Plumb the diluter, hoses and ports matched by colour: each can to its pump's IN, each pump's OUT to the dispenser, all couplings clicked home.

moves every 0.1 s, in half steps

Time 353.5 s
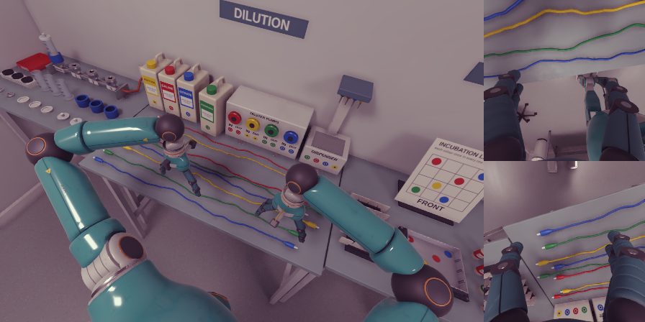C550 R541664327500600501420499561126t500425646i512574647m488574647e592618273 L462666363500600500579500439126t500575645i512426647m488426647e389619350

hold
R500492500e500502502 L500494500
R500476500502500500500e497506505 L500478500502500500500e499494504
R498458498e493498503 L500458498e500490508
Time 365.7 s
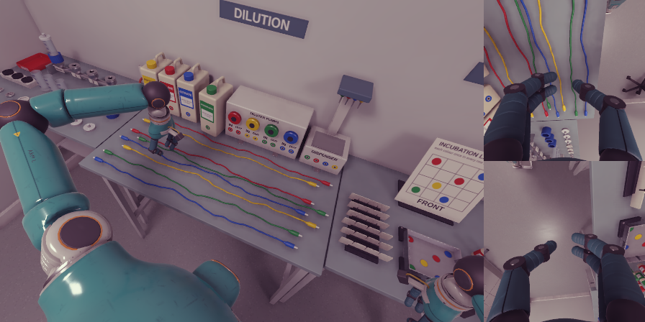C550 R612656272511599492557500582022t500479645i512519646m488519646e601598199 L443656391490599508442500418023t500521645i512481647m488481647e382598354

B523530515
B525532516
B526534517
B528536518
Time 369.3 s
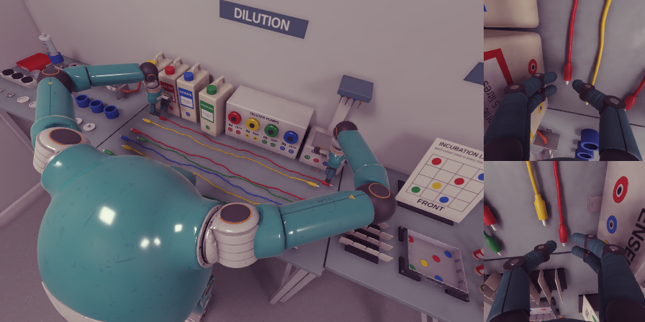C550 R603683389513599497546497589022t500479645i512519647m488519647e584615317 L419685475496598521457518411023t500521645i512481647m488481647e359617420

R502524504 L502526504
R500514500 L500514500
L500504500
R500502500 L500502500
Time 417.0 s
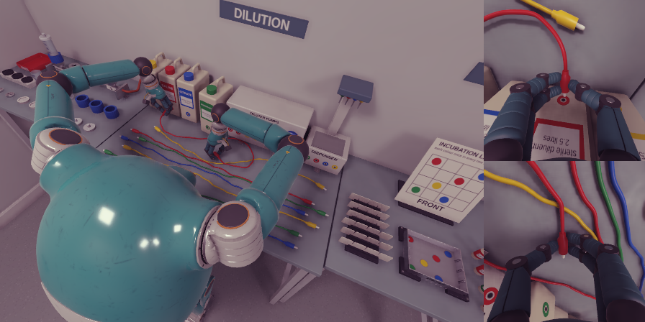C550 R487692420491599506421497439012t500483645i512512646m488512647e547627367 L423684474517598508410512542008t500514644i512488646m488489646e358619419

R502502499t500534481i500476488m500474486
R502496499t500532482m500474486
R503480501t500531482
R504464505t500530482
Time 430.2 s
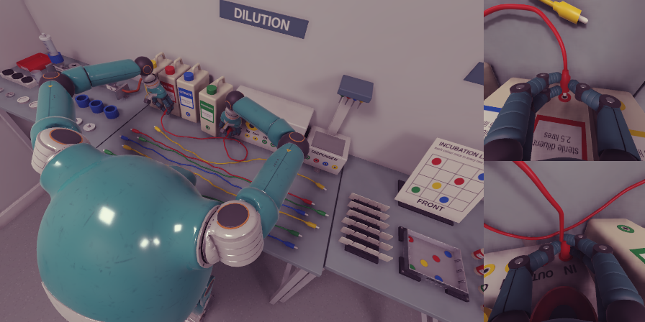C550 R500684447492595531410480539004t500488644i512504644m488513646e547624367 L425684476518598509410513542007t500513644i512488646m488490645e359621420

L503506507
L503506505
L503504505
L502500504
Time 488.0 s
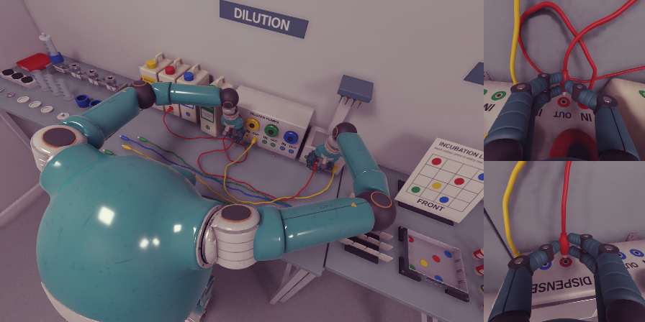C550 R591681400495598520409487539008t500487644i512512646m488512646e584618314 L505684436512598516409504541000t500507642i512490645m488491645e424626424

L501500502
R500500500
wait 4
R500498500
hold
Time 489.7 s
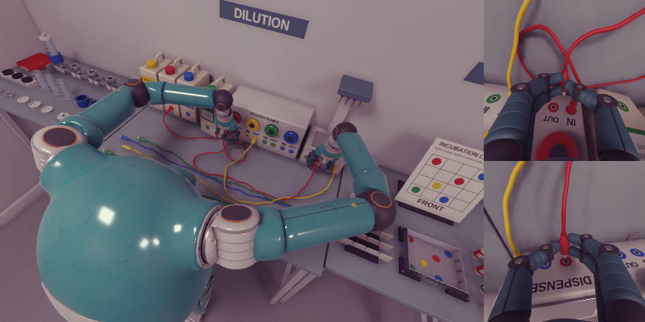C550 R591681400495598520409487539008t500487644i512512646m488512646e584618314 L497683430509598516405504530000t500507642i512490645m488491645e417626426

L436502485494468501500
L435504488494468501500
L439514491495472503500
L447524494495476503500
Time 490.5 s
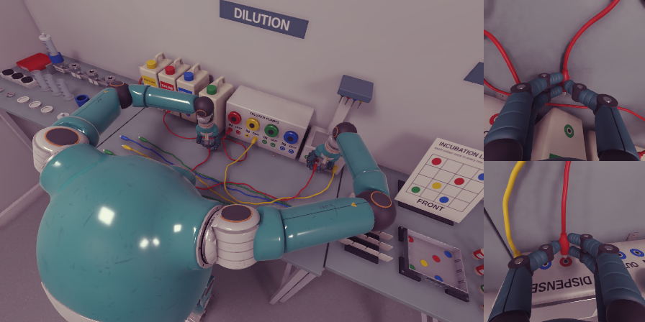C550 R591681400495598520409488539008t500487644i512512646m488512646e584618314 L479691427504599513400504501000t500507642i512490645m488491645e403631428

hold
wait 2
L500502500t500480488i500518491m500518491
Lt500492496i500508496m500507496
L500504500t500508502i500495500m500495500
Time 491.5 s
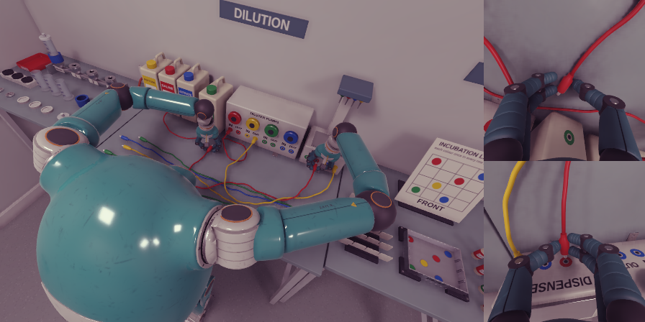C550 R591681400495598520409488539008t500487644i512512646m488512646e584618314 L479693427504599513400504501025t500522646i512480646m488480647e403632428

L500504500t500499500
L500504500m500501500
Lt500496499
hold
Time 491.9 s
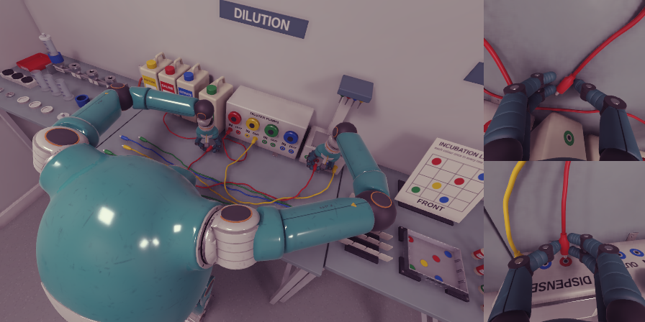C550 R591681400495598520409488539008t500487644i512512646m488512646e584618314 L479693427504599513400503501026t500523646i512480647m488480647e403632428

Lt500497499
Lm500501499
Lt500497500
Li500501499m500501499
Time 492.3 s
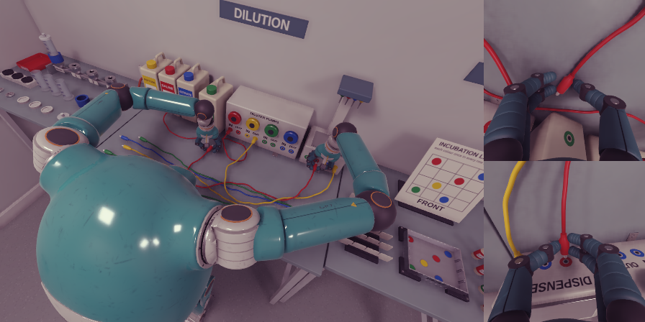C550 R591681400495598520409488539008t500487644i512512646m488512646e584618314 L479693427504599513400504501023t500521645i512480647m488480647e403632428

hold
hold
Lt500499500m500502500
L500502500500506500500
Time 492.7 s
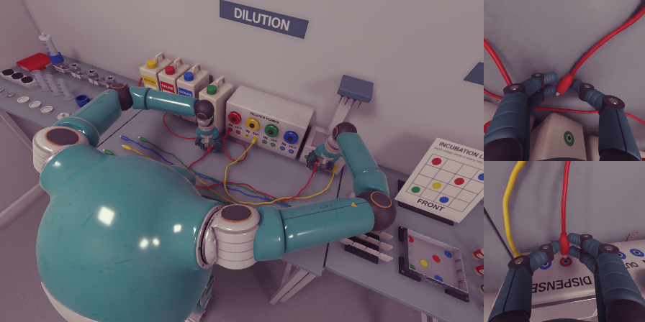C550 R591681400495598520409488539008t500487644i512512646m488512646e584618314 L479693427504599513400503501022t500520645i512481646m488480646e403632428

L500502500500518500500i500499501
L501500502500530500500
L499500503502536499500
L499500503502538499500t500501500m500501500
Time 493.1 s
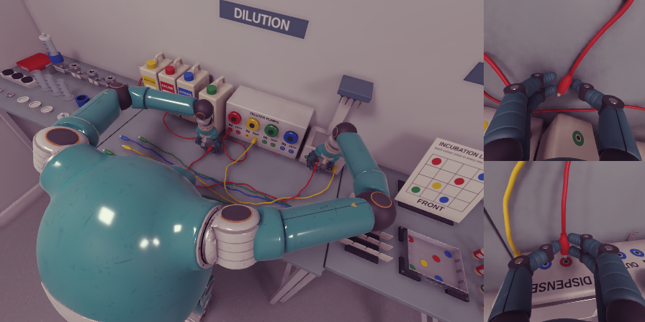C550 R591681400495598520409488539008t500487644i512512646m488512646e584618314 L479693427506599512402503521021t500519645i512480647m488481646e401631428

L496500502500538500500m500499500
L498500501500534500500m500499500
L500500500500528500500
L500500500500518500500
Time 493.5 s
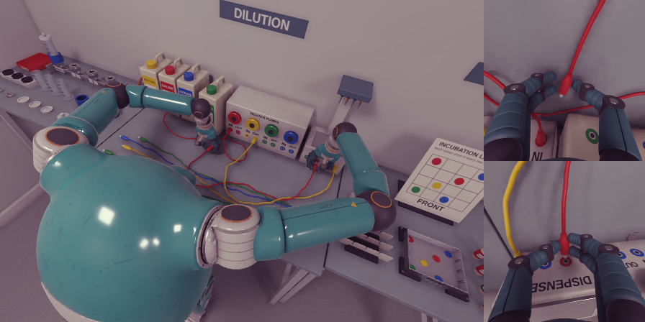C550 R591681400495598520409488539008t500487644i512512646m488512646e584618314 L479693427509599510410503544023t500520645i512480647m488481647e399631428

L498504501
hold
L500504500500500500500
Lt500501500
Li500501499
hold
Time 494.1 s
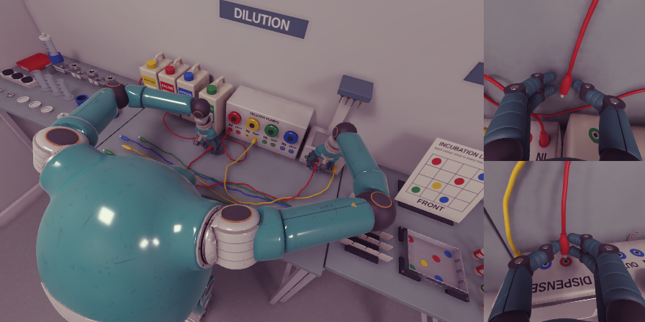C550 R591681400495598520409488539008t500487644i512512646m488512646e584618314 L479694427509599510412503547022t500520645i512481646m488481647e399631428

hold
L500504500
L499504503t500496500i500504500m500505500
L500506504
L501506506m500505500
Lt500497501i500504501m500505500
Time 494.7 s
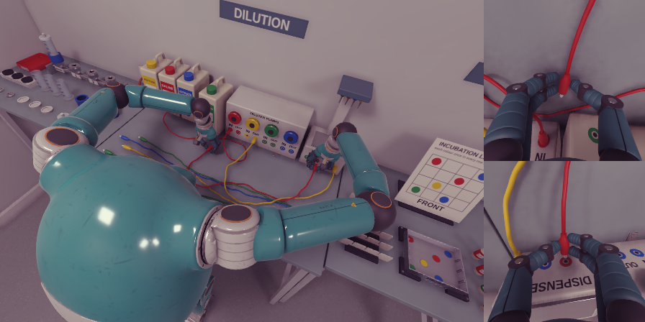C550 R591681400495598520409488539008t500487644i512512646m488512646e584618314 L479694428509599510412503547015t500517645i512484646m488484647e399631428

Lt500502501m500500499
Li500504501
Li500505500m500499500
Li500506500
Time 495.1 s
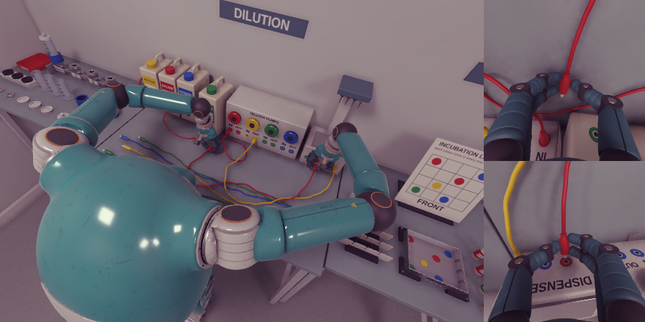C550 R591681400495598520409488539008t500487644i512512646m488512646e584618314 L479693427509599510412504548015t500518645i512487647m488484646e399631428

Li500506500
Lt500499500i500501500
L496506502t500488495i500508496m500509496
L496502502t500476488i500517491m500518492e499492503
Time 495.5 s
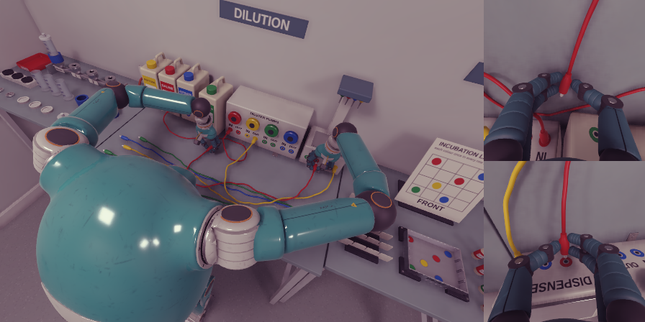C550 R591681400495598520409488539008t500487644i512512646m488512646e584618314 L479694428509599509412504548013t500517645i512490647m488485646e399631428

L496494502t500468482i500525487m500525488
L497478499t500470483i500525487m500523489
L498466496
L497462495t500472484
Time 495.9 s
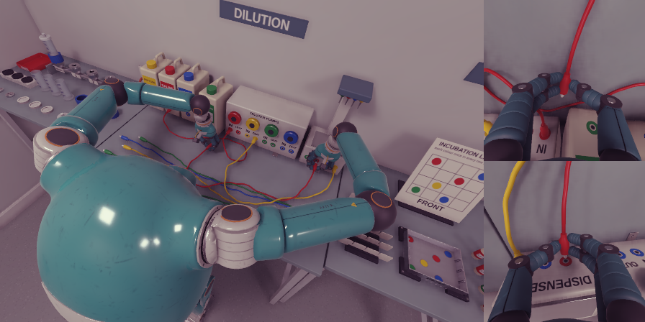C550 R591681400495598520409488539008t500487644i512512646m488512646e584618314 L478690427509599510412503547009t500515644i512490646m488487645e399628429

L496470495
L497484499
hold
hold
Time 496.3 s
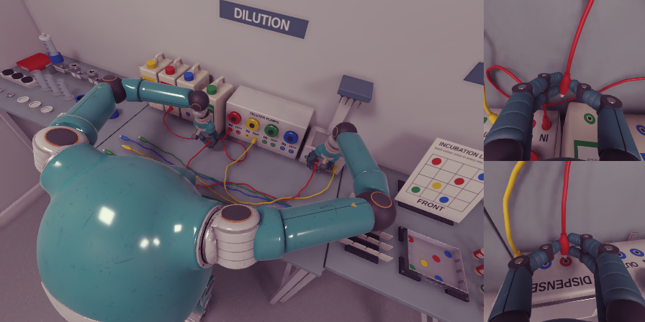C550 R591681400495598520409488539008t500487644i512512646m488512646e584618314 L478686427509599510412503547009t500515644i512490646m488487645e398626429

hold
L513486494500498500500
L529470491500494500500
L549456486502490499500
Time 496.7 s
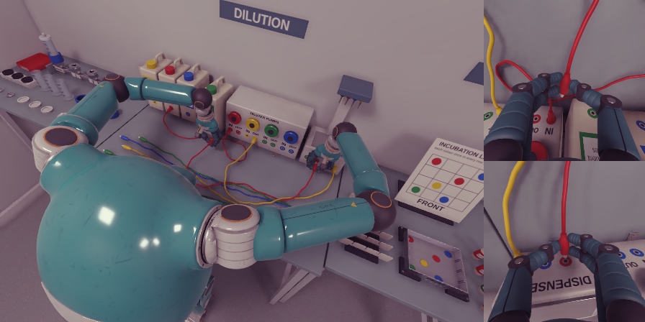C550 R591681400495598520409488539008t500487644i512512646m488512646e584618314 L482681426509599510411503545009t500515644i512490646m488487645e401624429

L567458482504486498500
L583482495505480497500
L591514511505478497500
L573530535505480497500
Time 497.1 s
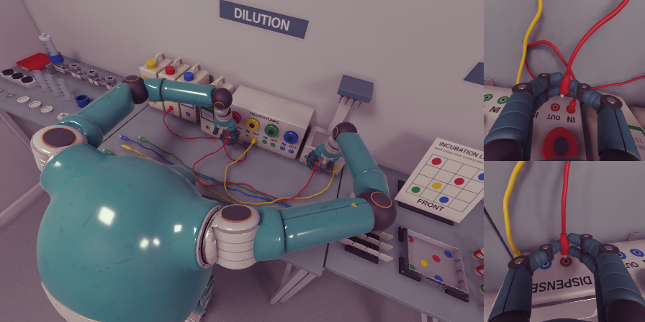C550 R591681400495598520409488539008t500487644i512512646m488512646e584618314 L500680426508598515405503532009t500515644i512490646m488487645e418623426

L548532551505486497500
L526526547504492498500i500526486
L516518535
L510510522
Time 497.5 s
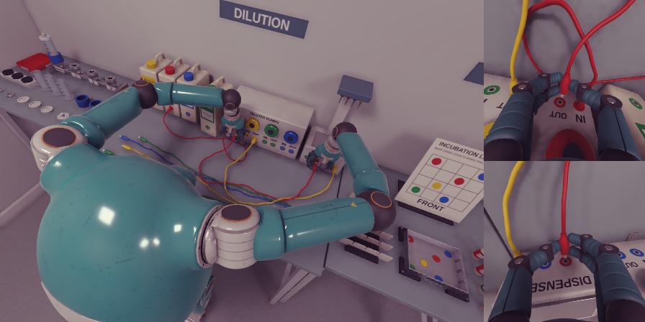C550 R591681400495598520409488539008t500487644i512512646m488512646e584618314 L505684435508598518404503526009t500515644i512490646m488487645e426625424

L503506512
L500504504
L501502502
hold
hold
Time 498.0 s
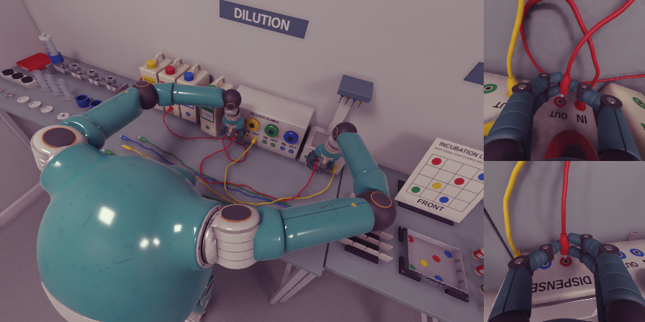C550 R591681400495598520409488539008t500487644i512512646m488512646e584618314 L506685436508598518404503527009t500515644i512490646m488487645e426626423

hold
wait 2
R500500504497500499500 L502498504499500498500
R502502508 L504498509
R503502512 L506500513
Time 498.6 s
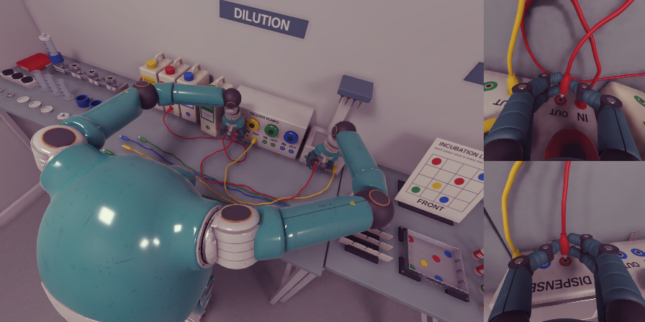C550 R591681401496598519409488540008t500487644i512512646m488512646e584618316 L506685438509598517404504527009t500515644i512490646m488487645e426626423

R505502511 L508500512
R505502511 L505500511
R504504509 L502502510
R502506508 L502506508
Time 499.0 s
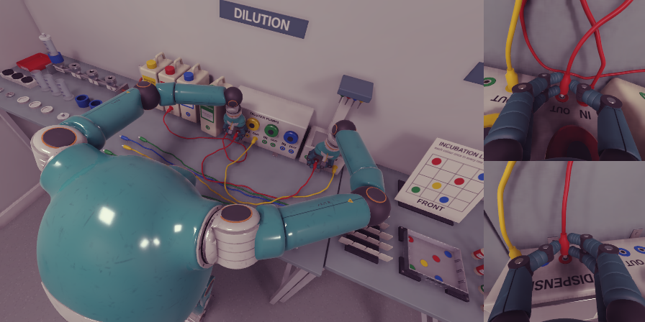C550 R592682403496598519409488540008t500487644i512512646m488512646e583619318 L507685440509598517404504527009t500515644i512490646m488487645e428626423

R503506507 L502506508
R503502507 L503504505
L503502505
R500498504 L503500507
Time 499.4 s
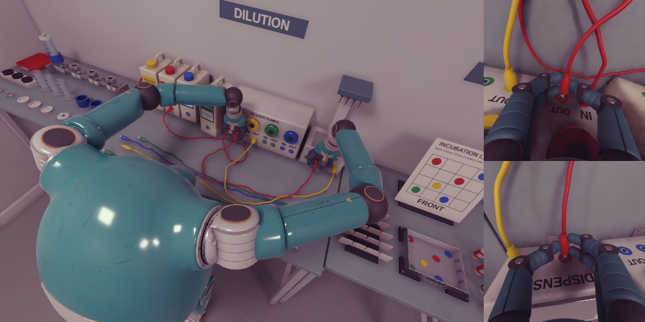C550 R592682404496598519409488540008t500487644i512512646m488512646e583620320 L508685440509598517404504527009t500515644i512490646m488487645e428626423

R502498504 L502498510
R503498507 L503498512
R505498511 L505500515
R505498515 L506500522
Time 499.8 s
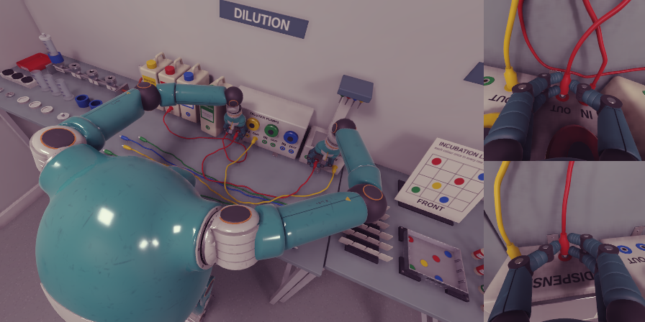C550 R592682405496598518409488540008t500487644i512512646m488512646e583620321 L508685441509598517404504528009t500515644i512490646m488487645e429626422

R507500519 L507500525
R508502516t500519488m500481490 L508500527t500471483i500524487
Rt500514492i500486493 L506500528
R505504506t500488508i500506505m500506505
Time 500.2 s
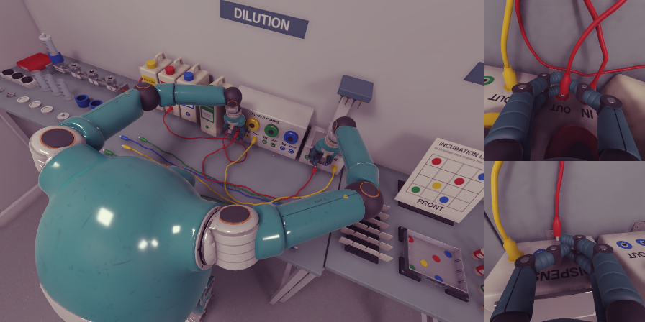C550 R593681407496598519409488540000t500501638i512502642m488501642e582620323 L508685441511598518405505530009t500515644i512490646m488487645e428626423

Rt500490508i500504505m500504505
R503504505t500493506i500501503m500502503
Rt500497504
R503504505t500506497i500492496m500494497 L503504505500500500500
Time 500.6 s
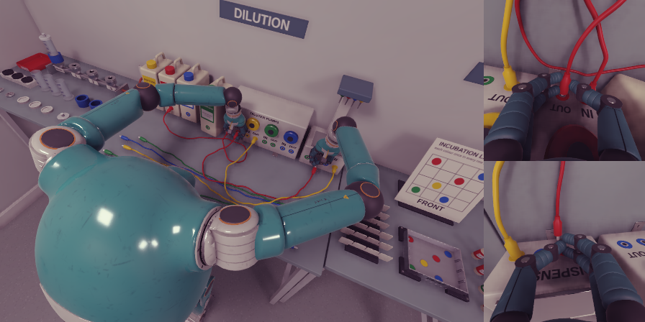C550 R593681407496598519409488540000t500495645i512505647m488503646e582620323 L508685441511598519405505530009t500515644i512490646m488487645e428626423

Rt500519489i500483491m500485492
Rt500528480i500475485m500476486
Rt500526482m500478487
Rt500523483i500479487m500479488
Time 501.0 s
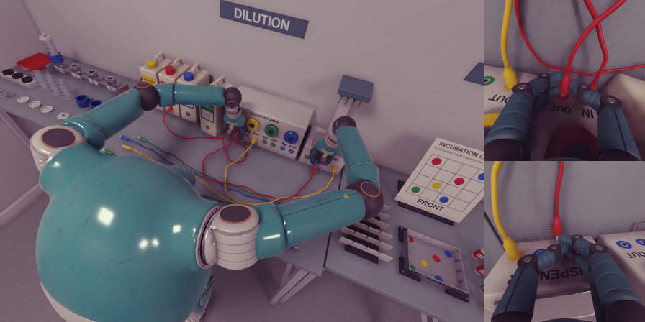C550 R593681407495598519409488539000t500501641i512499644m488500644e582620323 L508686441511598519405505530009t500515644i512490646m488487645e427626423

Rt500520485i500482489m500482489
Rt500514490i500487493m500486493
Rt500508494i500492496m500491496
Rt500503497i500496498m500496498 L502502510
Rt500497500i500501501m500501501 L503500512
Rt500494502i500505502m500504502 L504500514
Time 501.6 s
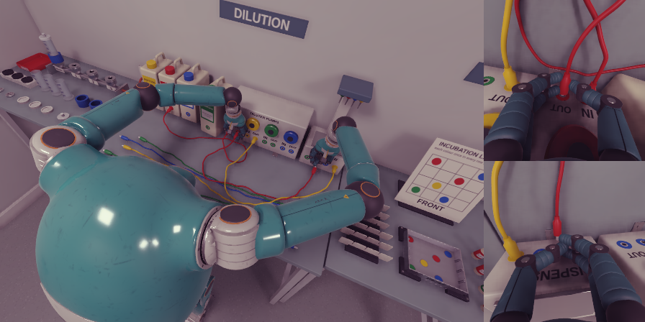C550 R593681407496598519409488539000t500497642i512500645m488501644e582620323 L508686441511598518405505530009t500515644i512490646m488487645e427626423

Rm500504502 L504500518
hold
Rt500496501
hold
Ri500503501m500504502
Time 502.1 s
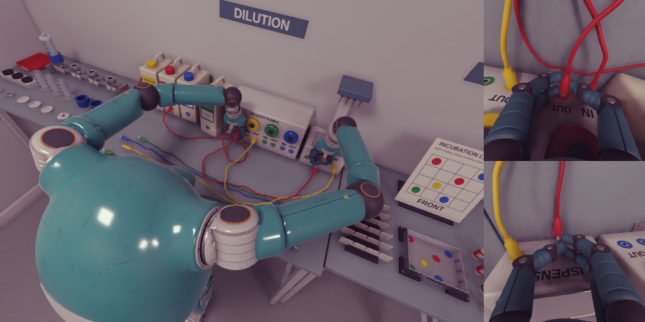C550 R593681407496598519409488540000t500494642i512503646m488502645e582620323 L508685442511598518405505531009t500515644i512490646m488487645e427627423

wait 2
Ri500499500 L504498518
hold
Rt500504498i500495498m500499500
Rt500516491i500486492m500490494 L505498520
Rt500519488i500483490m500487492 L504498522
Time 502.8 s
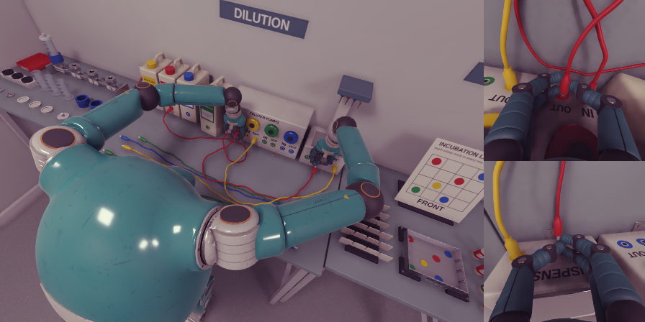C550 R593681407496598519409488540000t500495641i512501645m488502645e582620323 L508685442511598518405505531009t500515644i512490646m488487645e428626423

Rt500512494i500490495m500492496
Rt500503498i500496498m500497499
Rt500497502i500501501m500503502
Rt500495502i500503501m500504502
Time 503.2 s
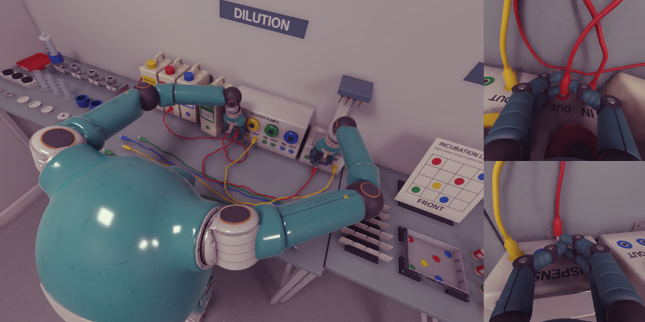C550 R593681407496598519409488540000t500496641i512501645m488501645e582620323 L508685442511598518405505532009t500515644i512490646m488487645e427626423

Rt500496502i500502501m500504502
hold
hold
L499498507
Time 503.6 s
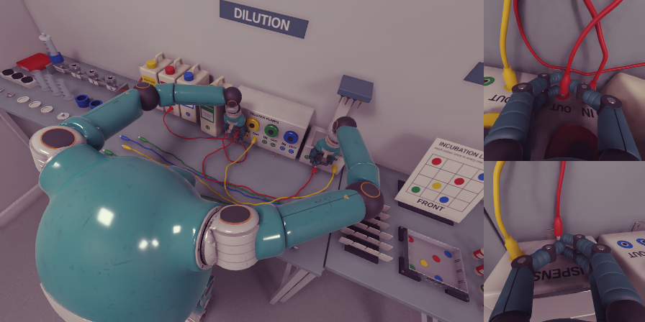C550 R593681407496598519409488540000t500493643i512503646m488502645e582620323 L508685442511598519405505531009t500514644i512490646m488487645e427626423

L495496494
L492498482
Ri500499500 L489498472
Rt500500501m500503501 L494498478
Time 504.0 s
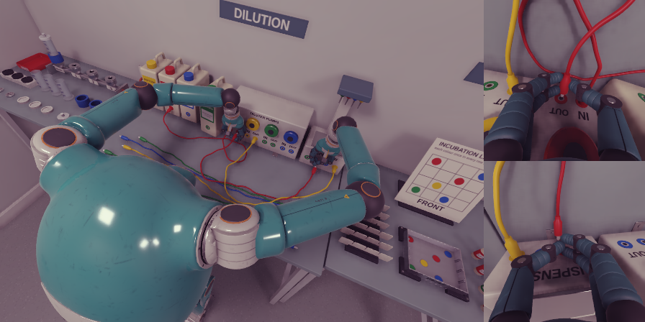C550 R593681407496598519409488540000t500492643i512503646m488502645e582620323 L506685438511598519405505530009t500514644i512490646m488487646e425626424

R503504505m500502502 L498500490
L500500496
Rt500501500m500502502 L499500498498500501500
hold
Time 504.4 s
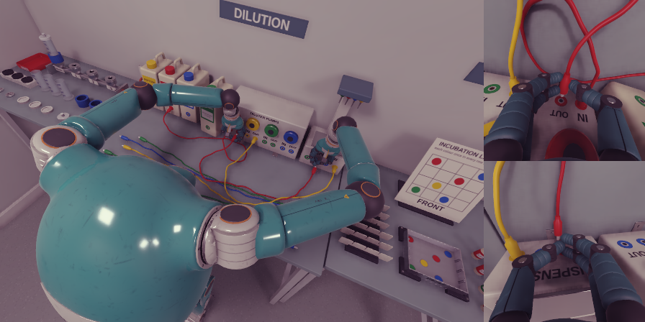C550 R593681407496598519409488539000t500493643i512503646m488502645e582620323 L506685436511598518405505530009t500514644i512490646m488487646e425627424

Ri500499500m500502501
hold
Ri500498499
Rm500501501
Rt500501500
L503500503
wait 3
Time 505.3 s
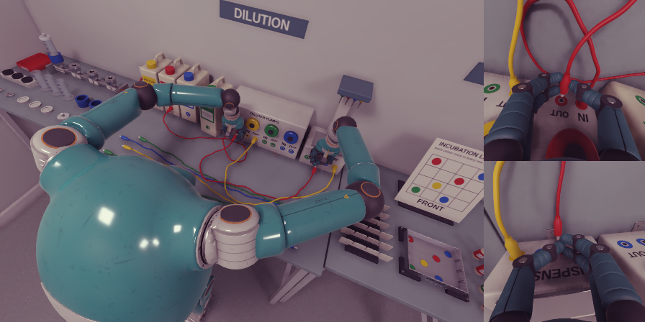C550 R593681407496598519409488539000t500493644i512502646m488502645e582620323 L506685437511598518405505530009t500514644i512490646m488487646e425627424

R502504499499502498500t500499500i500501500m500502501
R500504496496504495500t500494501i500507501m500509502
R500508491493506494500t500487501i500514501m500516502 L501500502
R499510487495508494500t500487501i500515500m500516501
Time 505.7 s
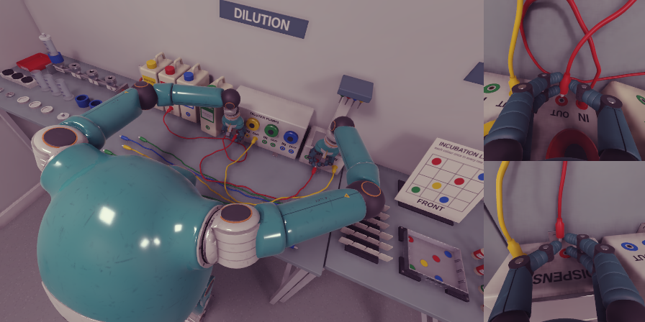C550 R594682406499599516410492543010t500485644i512511647m488512647e582620323 L506685437511598518405505530009t500514644i512490646m488487646e425627424

R498514486496506495500i500511500
R499516487496504495500
R498514492497504497500
R498510496
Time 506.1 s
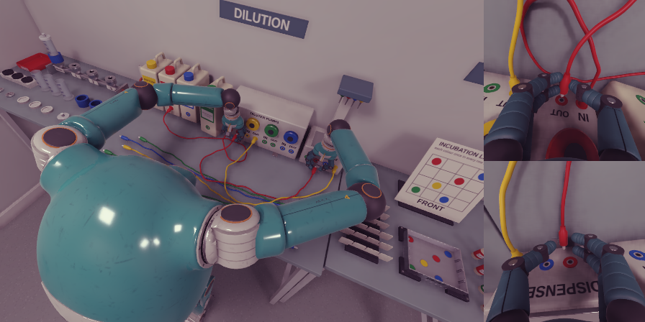C550 R593685403503599514411496546024t500479645i512519647m488520647e583620321 L506685437511598518405505530009t500514644i512490646m488487646e425626424

hold
R500502500t500500501
hold
Rt500501501m500499500
Rt500501500
hold
R500502500
R499508498
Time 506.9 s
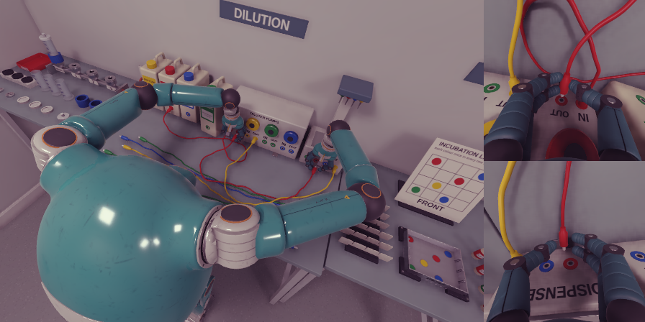C550 R593686403503599514411496546023t500479646i512519647m488519647e583620321 L506685437511598518405505530009t500514644i512490646m488487646e425626424

R498514496
R498520496
R499522498
R499520498
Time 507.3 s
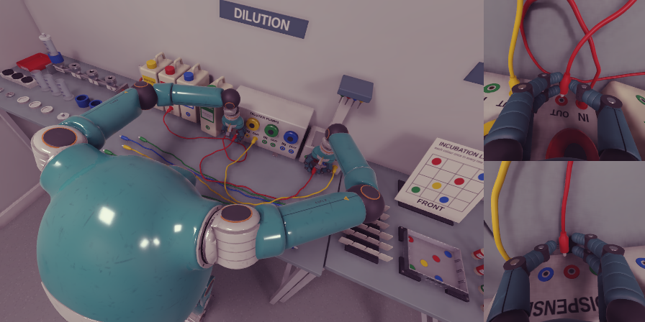C550 R593690403503599513411496546023t500480645i512519647m488519647e583622321 L506685437511598518405505530009t500514644i512490646m488487646e425627424

R500516500
R500510500
R500506500
Ri500501500
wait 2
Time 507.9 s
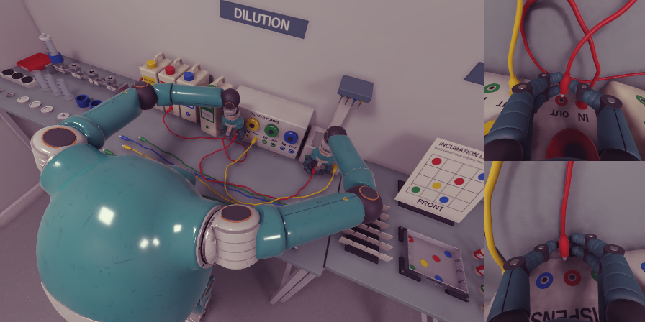C550 R593691403503599514411496546022t500480645i512519646m488519647e582623321 L506685437511598518405505530009t500514644i512490646m488487646e425627424

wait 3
R499504498t500504500i500496500m500494499
R498506496
Rt500504500i500496500m500494499 Lt500472484m500523488
R501506497t500504500i500496500m500495500
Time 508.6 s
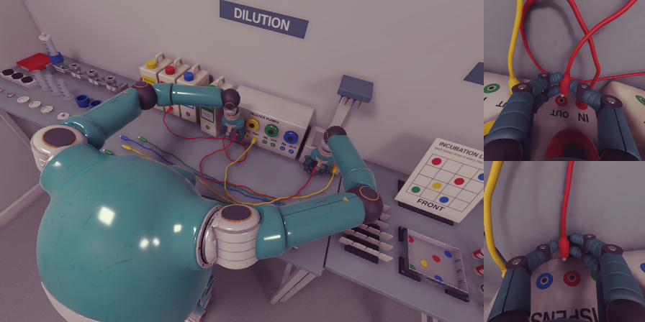C550 R593692402503599514411496546015t500483645i512516646m488514646e583623321 L506685437511598518405505530009t500514644i512490646m488487646e425627424

Rt500504500i500496500m500496500
Rt500499500i500496500m500501500
R500506500i500496500
Rt500501500i500501500m500498499
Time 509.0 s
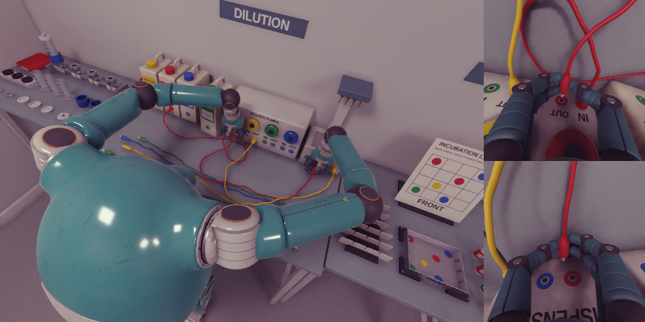C550 R593691402503599514411496546013t500483645i512513646m488514647e583623321 L506685437511598518405505530009t500514644i512490646m488487645e425627424

Rt500514495i500493497m500489496
Rt500526488i500484493m500480492
R500502500t500531481i500476488m500475487
R499494498t500529482m500475487
